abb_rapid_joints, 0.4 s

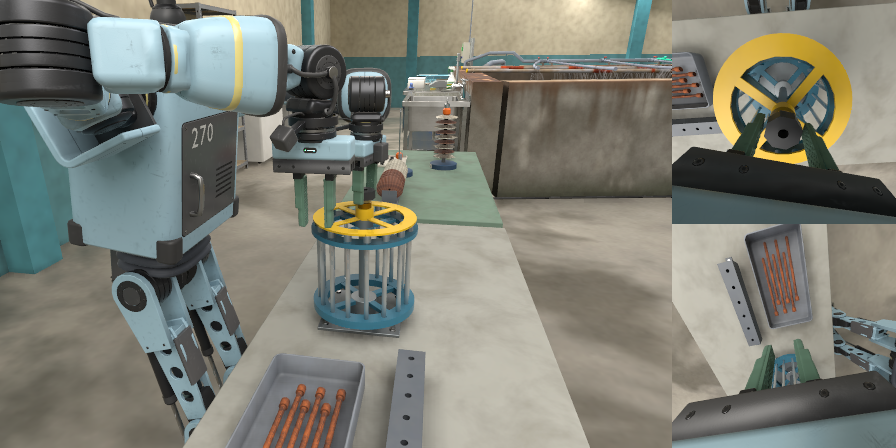R joints 122 61 -112 115 100 -85 -39, 392 -308 341, 0 0 -100, -100 -2 0, 28. L joints 89 13 -81 92 82 -98 62, 420 4 289, -1 1 -100, 29 96 1, 52. Torso joints 517. Base. Camera 560 -950 571, -20 92 -34, 98 20 -1
T_ROB_R: MoveAbsJ [121.6,61.0,-112.0,115.3,100.0,-84.6,-39.3], vmax, fine, tool0;
T_ROB_R: g_MoveTo 28.0;
T_ROB_L: MoveAbsJ [88.8,12.5,-81.1,92.4,82.0,-97.9,62.1], vmax, fine, tool0;
T_ROB_L: g_MoveTo 52.1;
Set_torso [516.7];
Set_base [0.0,0.0,0.0];

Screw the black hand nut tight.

T_ROB_R: MoveAbsJ [121.6,61.0,-112.0,115.3,100.0,-84.6,-39.2], vmax, fine, tool0;
T_ROB_L: MoveAbsJ [88.8,12.6,-81.0,92.4,82.0,-97.8,60.9], vmax, fine, tool0;
T_ROB_L: g_MoveTo 29.8;
Set_base [0.0,-0.1,0.0];
